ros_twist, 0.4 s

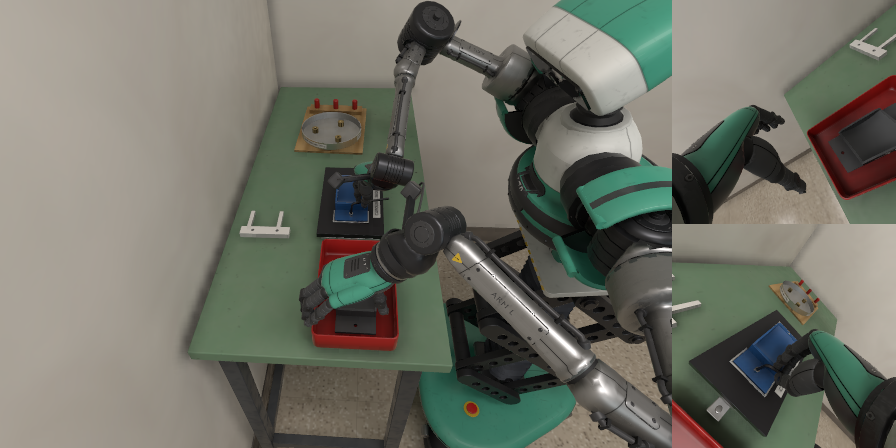R 443 -79 75, 3 -12 -99, 28 -95 12, 0, tips 15 37 124, 24 52 125, 6 53 125, -10 43 56, -22 42 51. L 464 279 169, 0 0 -100, -100 1 0, 96, tips 15 10 124, 21 -102 125, 4 -104 125, -12 -104 121, -28 -102 104. Base. Camera 448 622 695, 6 -70 -71, -100 -7 -2

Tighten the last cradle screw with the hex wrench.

right_twist: {linear: {x: 0.001, y: -0.007, z: 0.022}, angular: {x: 0.00, y: 0.00, z: 0.24}}
right_gripper: {position: 0.000}
right_thumb: {thumb_x: 0.000, thumb_y: 0.000, thumb_z: 0.000}
right_index: {index_x: 0.000, index_y: 0.000, index_z: 0.000}
right_middle: {middle_x: 0.000, middle_y: 0.000, middle_z: 0.000}
right_ring: {ring_x: 0.000, ring_y: 0.000, ring_z: 0.000}
right_little: {little_x: 0.000, little_y: 0.000, little_z: 0.000}
left_twist: {linear: {x: 0.000, y: 0.000, z: 0.000}, angular: {x: 0.00, y: 0.00, z: 0.00}}
left_gripper: {position: 0.096}
left_thumb: {thumb_x: 0.000, thumb_y: 0.000, thumb_z: 0.000}
left_index: {index_x: 0.000, index_y: 0.000, index_z: 0.000}
left_middle: {middle_x: 0.000, middle_y: 0.000, middle_z: 0.000}
left_ring: {ring_x: 0.000, ring_y: 0.000, ring_z: 0.000}
left_little: {little_x: 0.000, little_y: 0.000, little_z: 0.000}
cmd_vel: {linear: {x: 0.000, y: 0.000}, angular: {z: 0.000}}
